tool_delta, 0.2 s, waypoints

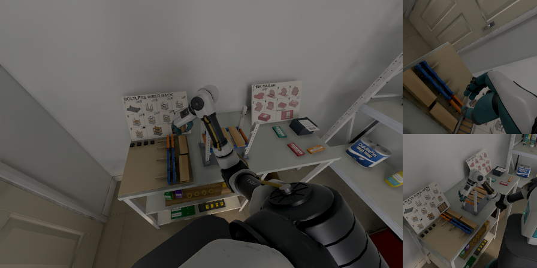R -85 442 459, -7 95 31, -96 2 -28, 19, tips 15 30 124, 24 64 126, 6 64 125, -10 40 66, -22 39 59. Base. Camera 712, 0 71 70, 100 0 0

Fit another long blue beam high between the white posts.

R499500501500500500501t500500500i500500500m500501500r500500500l500500500 B468501554
